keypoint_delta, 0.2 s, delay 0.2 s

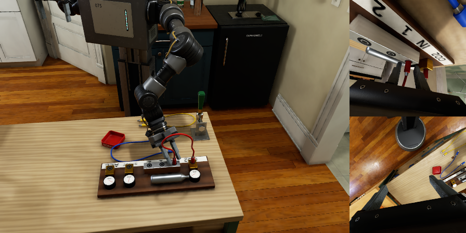R -494 385 1142, 0 100 0, 96 0 -27, 110. L 8 801 732, 43 69 -58, 81 0 59, 32. Camera 879, 1 62 78, 100 -1 0

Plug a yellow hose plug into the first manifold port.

R500500500 L495497506500501502500501502
